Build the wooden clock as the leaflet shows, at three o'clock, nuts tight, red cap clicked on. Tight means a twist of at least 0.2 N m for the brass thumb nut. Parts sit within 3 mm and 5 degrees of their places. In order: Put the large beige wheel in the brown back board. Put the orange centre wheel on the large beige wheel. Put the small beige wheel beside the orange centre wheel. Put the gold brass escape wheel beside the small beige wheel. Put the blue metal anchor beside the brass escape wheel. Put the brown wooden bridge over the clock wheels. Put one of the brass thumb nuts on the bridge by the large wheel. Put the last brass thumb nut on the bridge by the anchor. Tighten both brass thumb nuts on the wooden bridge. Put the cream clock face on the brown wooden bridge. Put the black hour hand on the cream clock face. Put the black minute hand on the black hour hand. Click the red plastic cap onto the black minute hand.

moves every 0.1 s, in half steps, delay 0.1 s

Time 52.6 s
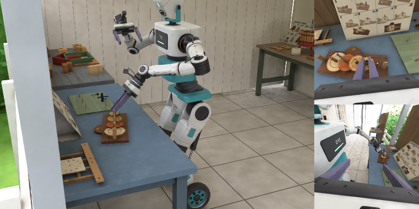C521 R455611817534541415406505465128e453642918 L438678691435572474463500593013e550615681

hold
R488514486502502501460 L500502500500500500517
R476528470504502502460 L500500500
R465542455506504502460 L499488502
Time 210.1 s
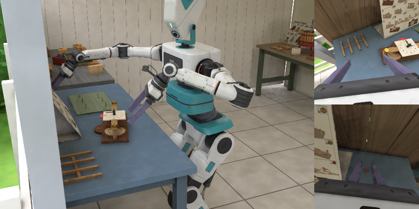C521 R336674754435572474462500593034e443628812 L467650607434575495493500600127e581622592

R497544501
R499526502
R500510500
hold
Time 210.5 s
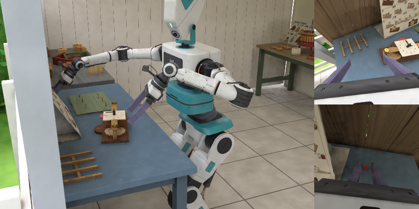C521 R335682755435571474463500593034e443630812 L467650607434575495493500600127e581622592

hold
R498514499
R494526498
R493532497
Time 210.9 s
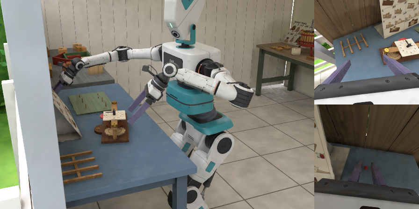C521 R335684755435571474463500593034e443631811 L467650607434575495493500600127e581622592

R493530497499502502500
R494526498
R496520500
hold
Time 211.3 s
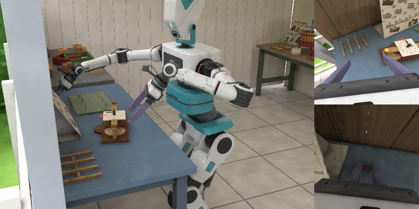C521 R333690754434571474464500593034e442633809 L467650607434575495493500600127e581622592

R500504500
hold
hold
R500500500500500500466
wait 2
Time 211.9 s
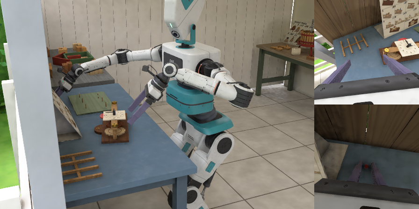C521 R333691754434571474463500593034e442634809 L467650607434575495493500600127e581622592

hold
hold
hold
R500496500
R500482500
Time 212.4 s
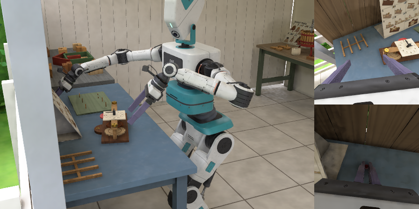C521 R333691754434571474463500593014e442634809 L467650607434575495493500600127e581622592

R501464498
R503440497
R509422493
R525412487501498498500e505462518
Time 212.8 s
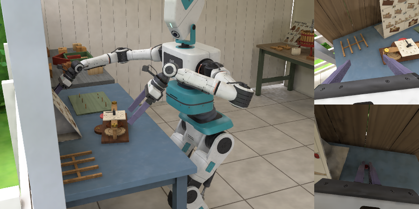C521 R334681754434571474463500593014e442629811 L467650607434575495493500600127e581622592

R540412478500496500500
R557426468500494500500
R571444456501494498500
R580464450499494497500
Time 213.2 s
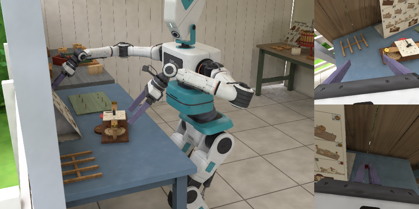C521 R344664748435571472461499592014e445623816 L467650607434575495493500600127e581622592

R587480448498494499500
R590492447500492500500
R591498445501492498500
R590500443499492497500
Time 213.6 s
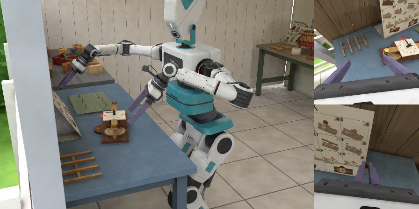C521 R363660737436570469456499590014e447623820 L467650607434575495493500600127e581622592

R590500443499492497500e497492497
R589498440501492498500
R588498438500492500500
R586500437500492500500
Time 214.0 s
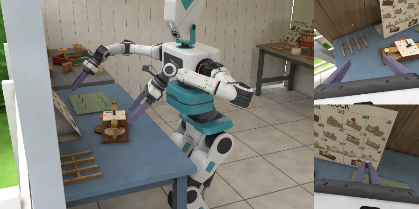C521 R380659726438571466452500588014e447622819 L467650607434575495493500600127e581622592

R584498436501492498500
R581498433501492498500
R578498429498492499500e472492444
R576496428498492499500
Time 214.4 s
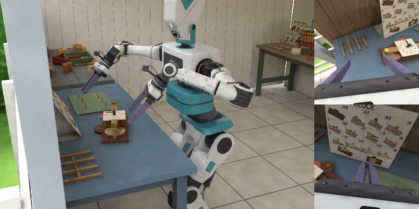C521 R401659710440571463447500585014e441622808 L467650607434575495493500600127e581622592

R577496427500492500500
R574498423500492500500
R571498422500492500500
R570498423501492498500e482492410
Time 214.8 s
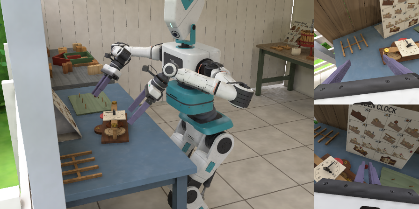C521 R417658694442571459442500581014e435621790 L467650607434575495493500600127e581622592

R568496423500492500500e488488406
R563498425500492500500e494488413
R559502429498492499500
R553504438498492499500
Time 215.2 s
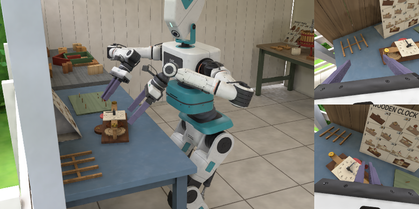C521 R432658677445571456437500578014e433619771 L467650607434575495493500600127e581622592

R544506447500494500500
R534512462500496500500
R521514476
R509510489
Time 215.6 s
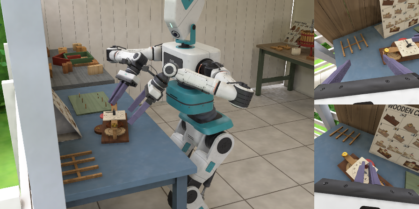C521 R440659668447571454435500576014e435619761 L467650607434575495493500600127e581622592

R503504497500498500500
hold
hold
hold
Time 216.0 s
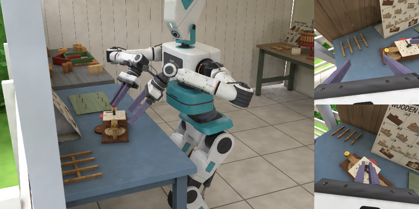C521 R441660666447571453434500575014e435620760 L467650607434575495493500600127e581622592

R500504500
R500510500
R500512500
R500512500
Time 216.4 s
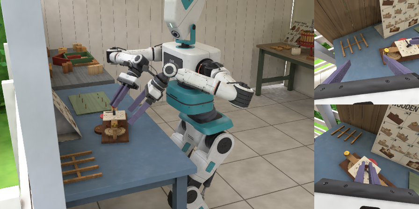C521 R441662666447571453434500575014e435621760 L467650607434575495493500600127e581622592

R500510500
R500512500
R500512500
R500512500
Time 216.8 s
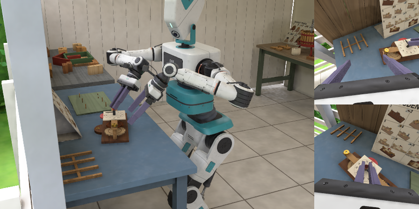C521 R441664666447571453434500575014e435622760 L467650607434575495493500600127e581622592

R500514500
R500518500
R499522502503500497500
R499526502
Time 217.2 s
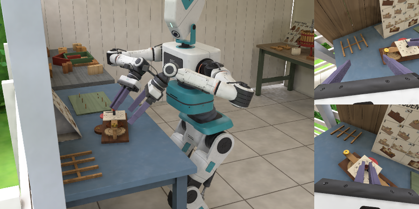C521 R441664666446570452434500575014e435623760 L467650607434575495493500600127e581622592

R498502499501500498500
R500498500
hold
hold
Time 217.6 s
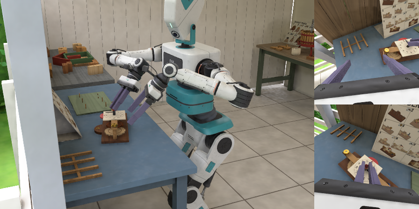C521 R441665666447570453434500575014e435623760 L467650607434575495493500600127e581622592

hold
hold
R499496502503500499500
R499494502
hold
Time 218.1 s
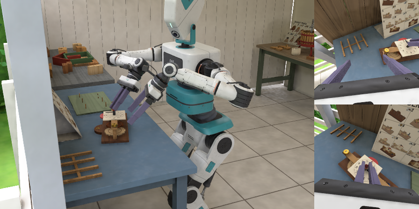C521 R441665666447571453434500575014e435623760 L467650607434575495493500600127e581622592

R500492500
hold
hold
R500500500500500500500
R502500501
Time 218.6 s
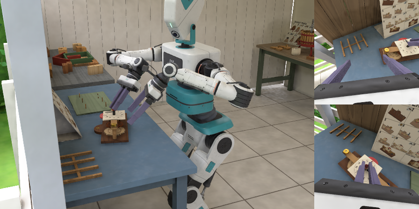C521 R441665666447571454434500575014e435623760 L467650607434575495493500600127e581622592

hold
hold
hold
R500500500
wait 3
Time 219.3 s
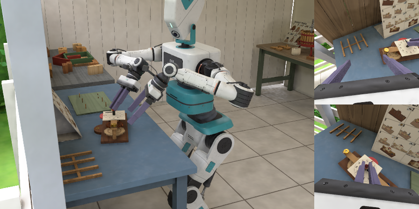C521 R441665666447572454434499575014e435623759 L467650607434575495493500600127e581622592

R500500500500500500518
hold
hold
hold
R502496501
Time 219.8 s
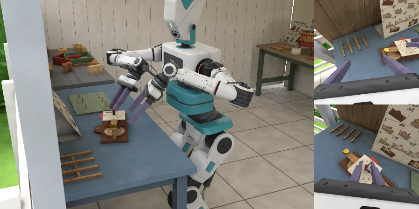C521 R441665666447572454434499575032e435623759 L467650607434575495493500600127e581622592

R501478503498500499500
R505460504
R511444509
R519434517
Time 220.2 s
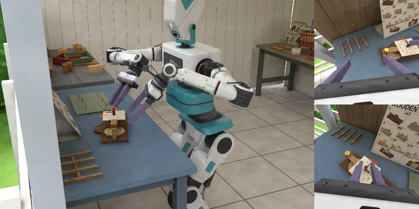C521 R442659667448571453434500575032e435621760 L467650607434575495493500600127e581622592

R532432527
R541432535
R544434539e509432504
R543440538e515406515
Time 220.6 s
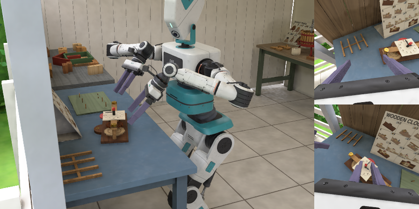C521 R450642674448571453434500575032e436608760 L467650607434575495493500600127e581622592

R536448533e519416517
R530458526e519432517
R522470520e518446514
R515482515e511468509
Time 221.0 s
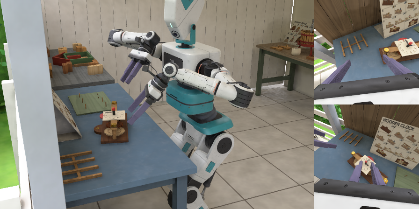C521 R457633680447571453434500575032e439592764 L467650607434575495493500600127e581622592

R508492508
hold
hold
hold
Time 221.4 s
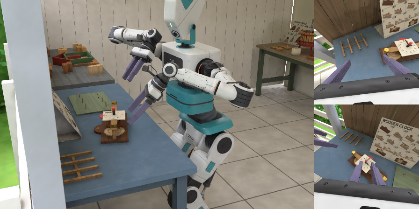C521 R458632681448571454434500575032e440591765 L467650607434575495493500600127e581622592

hold
hold
hold
hold
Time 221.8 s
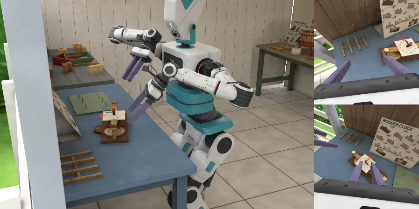C521 R458632681448571454434500575032e440591765 L467650607434575495493500600127e581622592

hold
hold
hold
hold
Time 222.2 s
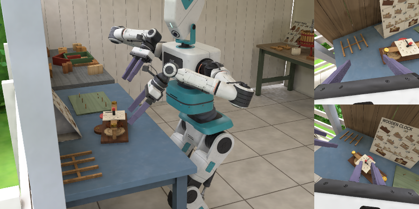C521 R458632681448571454434500575032e440591765 L467650607434575495493500600127e581622592

done
